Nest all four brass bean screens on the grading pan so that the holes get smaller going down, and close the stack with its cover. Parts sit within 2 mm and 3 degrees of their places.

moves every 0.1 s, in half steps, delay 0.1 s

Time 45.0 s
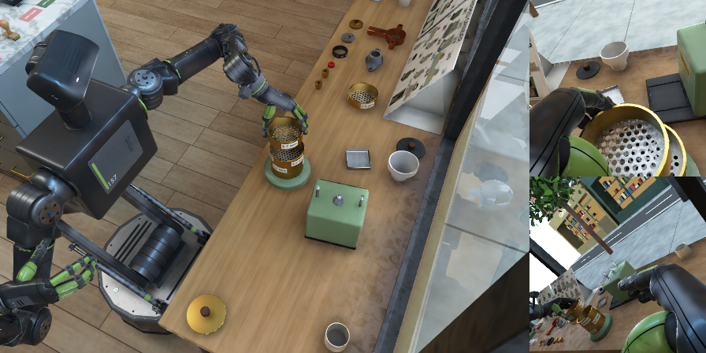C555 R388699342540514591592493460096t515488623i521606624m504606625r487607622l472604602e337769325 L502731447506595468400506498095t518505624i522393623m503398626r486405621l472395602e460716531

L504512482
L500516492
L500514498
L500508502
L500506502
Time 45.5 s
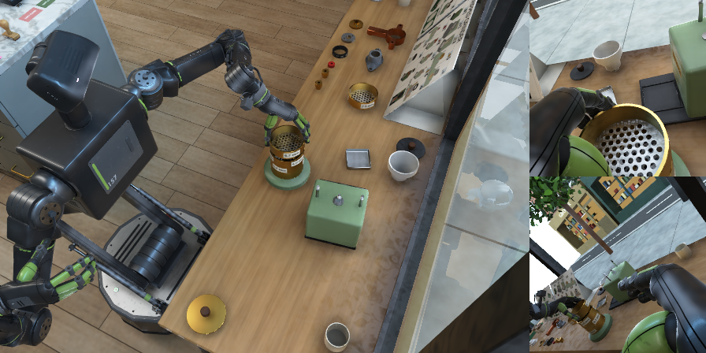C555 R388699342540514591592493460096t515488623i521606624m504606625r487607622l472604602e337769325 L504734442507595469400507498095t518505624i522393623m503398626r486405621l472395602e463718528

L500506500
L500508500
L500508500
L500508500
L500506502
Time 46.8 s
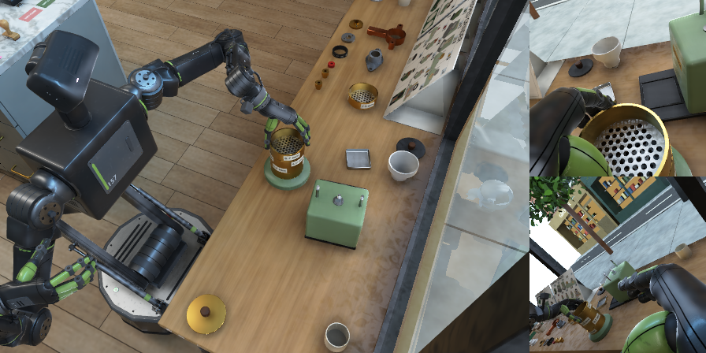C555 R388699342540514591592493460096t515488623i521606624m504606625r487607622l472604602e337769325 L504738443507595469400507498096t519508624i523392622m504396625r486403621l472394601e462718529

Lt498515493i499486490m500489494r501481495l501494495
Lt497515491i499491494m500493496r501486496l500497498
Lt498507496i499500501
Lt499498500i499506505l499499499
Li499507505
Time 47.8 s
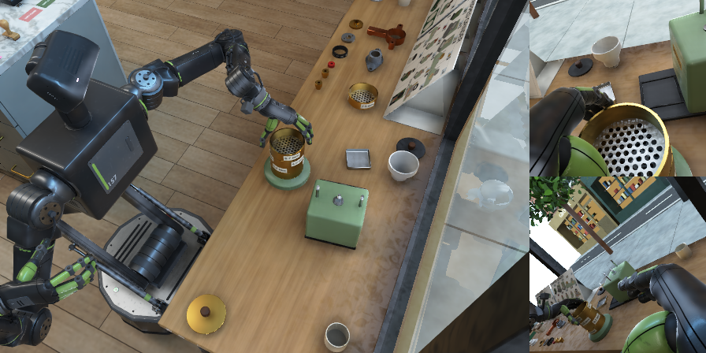C555 R388699342540514591592493460096t515488623i521606624m504606625r487607622l472604602e337769325 L504737443507595469400507498096t516520618i521386619m503385620r487386617l472388597e462718529

L508438508500496500500
L524440528500492500500
L549456555500488500500
L565482573498482500500
L571504579498478500500
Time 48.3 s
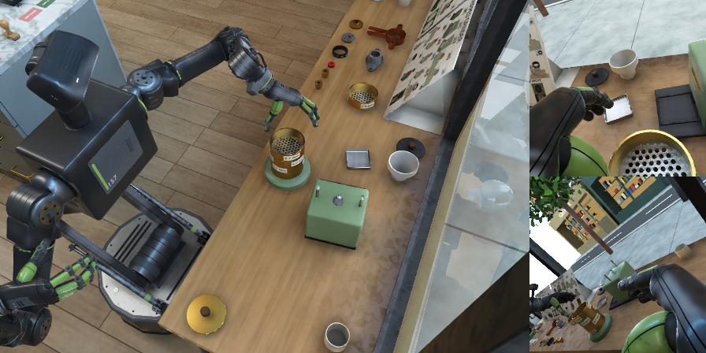C555 R388699342540514591592493460096t515488623i521606624m504606625r487607622l472604602e337769325 L509724449509595470401507492096t516521618i521386619m503385620r487386617l472388597e463715528

L571518579498476500500
L569526577498474498500
L569530575498472498500
L569532575500472498500
L569532573500472498500
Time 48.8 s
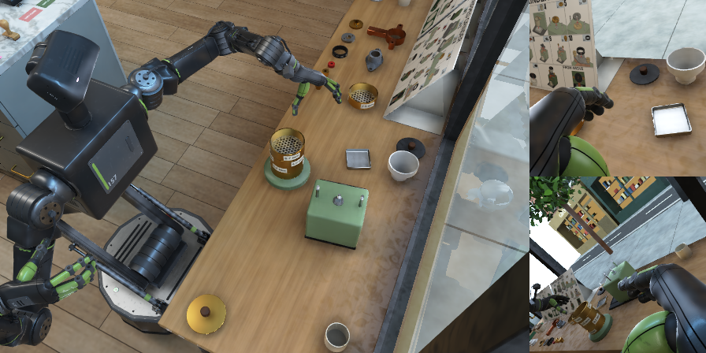C555 R388699342540514591592493460096t515488623i521606624m504606625r487607622l472604602e337769325 L529729470516594470405506469096t516521618i521386619m503385620r487386617l472388596e457715535

L569534573498470498500
L567534573498470498500
L567534573498472498500
L567536573498476500500
L567536571500476500500e518506482
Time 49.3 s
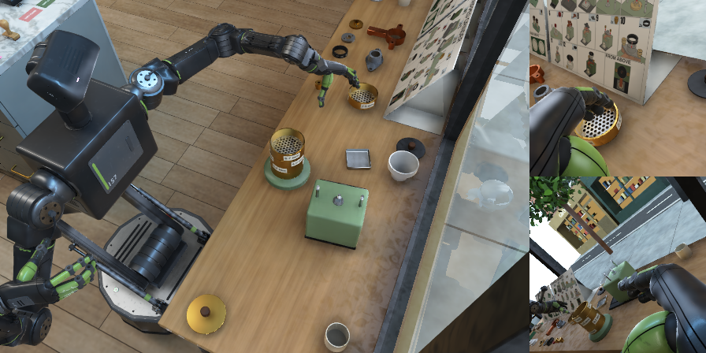C555 R388699342540514591592493460096t515488623i521606624m504606625r487607622l472604602e337769325 L548738491524594474417506445096t516521618i521386619m503385620r487386617l472388596e457718534

L565536569500478498500
L563534565500482498500
L557532559500488498500
L547528549
L537524539
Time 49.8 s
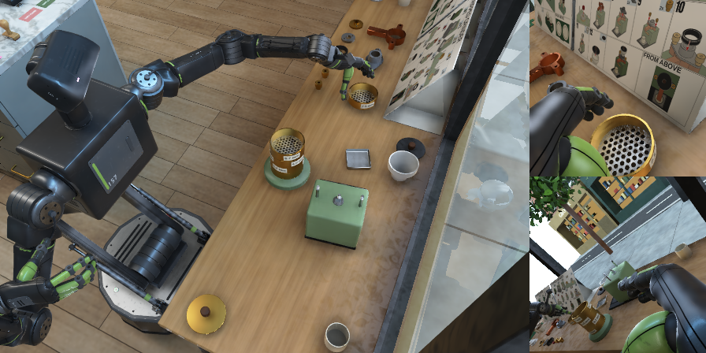C555 R388699342540514591592493460096t515488623i521606624m504606625r487607622l472604602e337769325 L566748510528593477427505432096t516521618i521386619m503385620r487386617l472388596e463720528

L528520526
L516514514
hold
L500498498
hold
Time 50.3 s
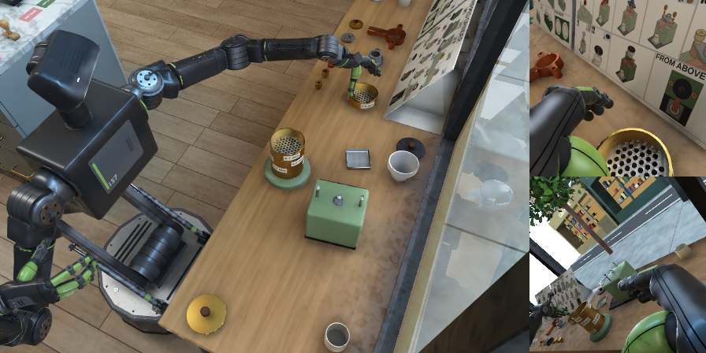C555 R388699342540514591592493460096t515488623i521606624m504606625r487607622l472604602e337769325 L573754517529593477427506431096t516521618i521386619m503385620r487386617l472388596e466722524

hold
L500498498
L500500498
L500514498
L500530498500498502500
L500540500
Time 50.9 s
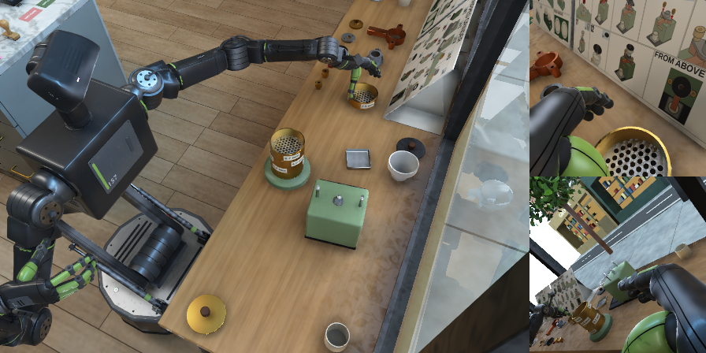C555 R388699342540514591592493460096t515488623i521606624m504606625r487607622l472604602e337769325 L573756517529593478428506431096t516521618i521386619m503385620r487386617l472388596e466722524

L500540498
L500532498
L500522498
L498510500
L498502500
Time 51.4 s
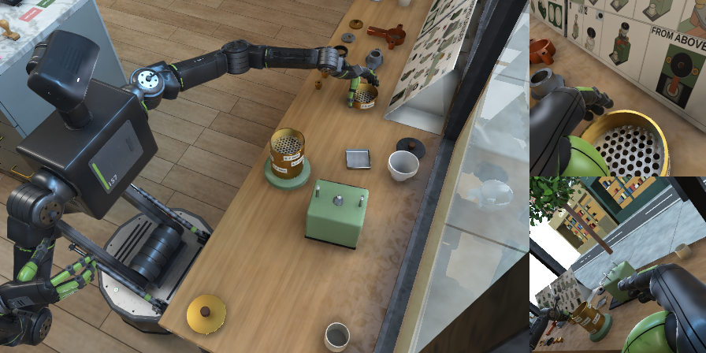C555 R388699342540514591592493460096t515488623i521606624m504606625r487607622l472604602e337769325 L573765517528593478428505431096t516521618i521386619m503385620r487386617l472388596e466726523

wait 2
Lt500497502i500504503m501505503r500504503l500505504
hold
Li500505503m500505503r500505503l500505504
Lt500496503i500508504m500505503r500506502l500506504
Lt500496502m500505502r500506502l500505503
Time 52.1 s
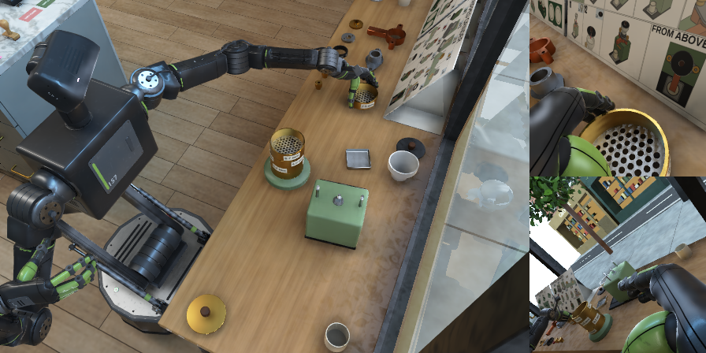C555 R388699342540514591592493460096t515488623i521606624m504606625r487607622l472604602e337769325 L573765517528593478428505431096t515518620i521390622m504390623r487389620l472393600e466726523

Lt500495502m500505501l501505503
Lt500499500i500499500m500505501r500507501
Lm500506500r500505500l500501500
Lm500505500r500504500l500503502
Lm500504499r500504500l500504502
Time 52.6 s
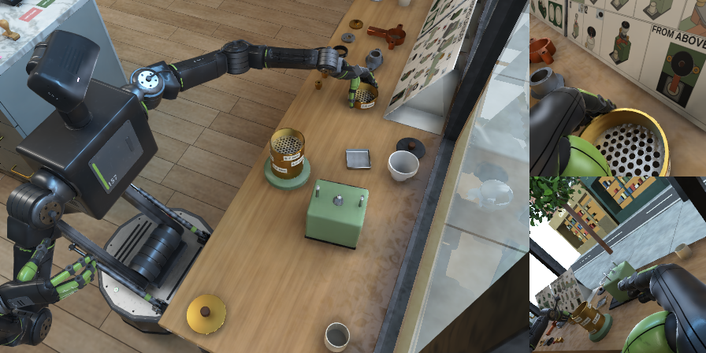C555 R388699342540514591592493460096t515488623i521606624m504606625r487607622l472604602e337769325 L573765517528593478428505431096t516516621i521392623m504397625r487399622l472399604e466726523

Lm500505500r500504500l500505502
Lt500491503i500506502m500502501r500502500l500501500
Lt500473505i500515504m500506501
Lt501456504i499523505m500511501l500497499
Lt501452502i499525505m500513500
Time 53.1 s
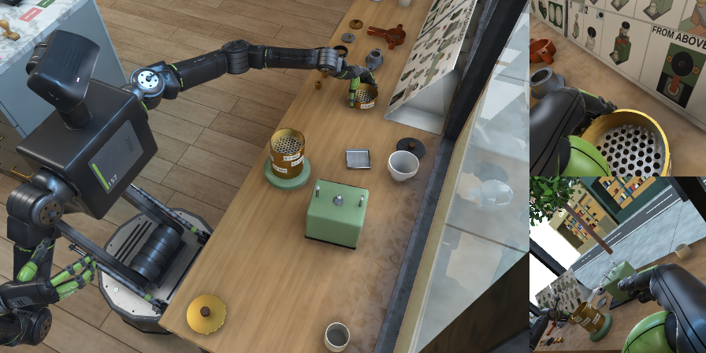C555 R388699342540514591592493460096t515488623i521606624m504606625r487607622l472604602e337769325 L573765517528593478428505431096t515513622i522394624m504401626r487403622l472403606e465726523

Lt501456501i499526505m500514500
Lm501516499
Li497526505
hold
Lt501479501i499497499m501515500r500514500
Lt501477501i499498499m501517500r499518501
Lt500479501i499500500r495515502
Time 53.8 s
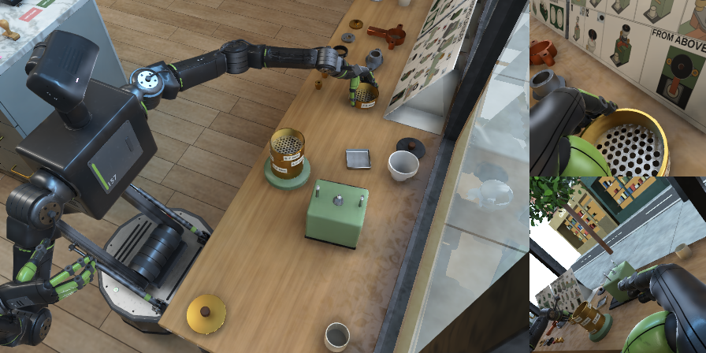C555 R388699342540514591592493460096t515488623i521606624m504606625r487607622l472604602e337769325 L573764517529593478428506431096t516507624i523393624m503399625r487403622l472402605e465726524

Lt494481500i500504501m502520500r494516502
Lt492481500i500503501r495517501
Lt491481500r498519500
Li500502501
Lr501516500
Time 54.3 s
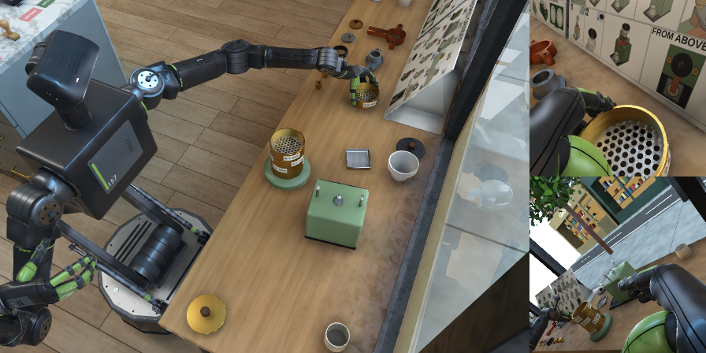C555 R388699342540514591592493460096t515488623i521606624m504606625r487607622l472604602e337769325 L573765517529593478428506431096t520504624i522391623m503396625r479408623l469403606e465726523

hold
hold
L500486500
L498466496498502500500
L482448480498506500500
L459440461498510500500
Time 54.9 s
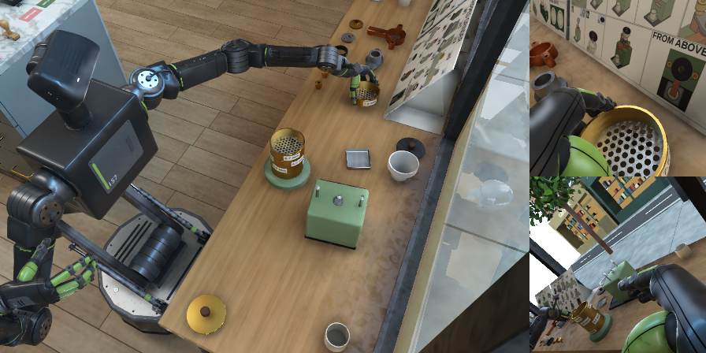C555 R388699342540514591592493460096t515488623i521606624m504606625r487607622l472604602e337769325 L573762516528593478428506431096t519504624i523390623m503396625r478409623l468404607e465725524

L443436449500514500500
L435438441500518500500
L433440437500522500500
L433440435500524500500
L433440435498526500500
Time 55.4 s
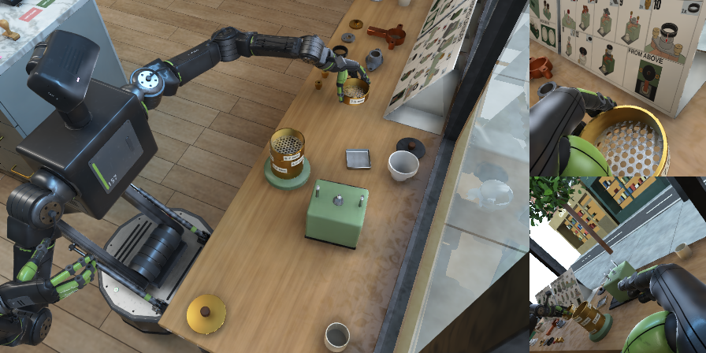C555 R388699342540514591592493461096t515488623i521606624m504606625r487607622l472604602e337769325 L558746503525593474419506442096t519504624i523390623m503396625r478409623l468404607e458719533

L433442435498528500500
L433442435500528502500
L431442433500528502500
L431442433500528500500
L433444433500528500500e500486504
